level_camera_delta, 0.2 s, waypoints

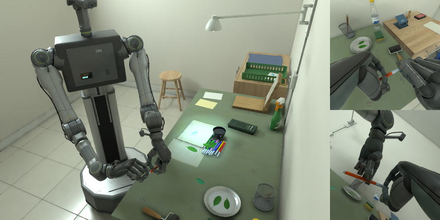R -117 840 776, 85 42 -32, 44 -90 -1, 0, tips 21 45 127, 22 63 129, 8 54 75, -12 52 67, -26 50 61. L -101 863 832, -46 87 -19, -79 -30 53, 0, tips 21 -46 127, 22 -66 130, 8 -54 75, -12 -51 67, -26 -50 61. Camera 1738, -3 53 85, 100 5 0

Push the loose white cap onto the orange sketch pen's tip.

R501501503500500500500t505523486i505480486m500500500r500500500l501500500 L500500500t504478485i505523484m500500500r500500500l501500500
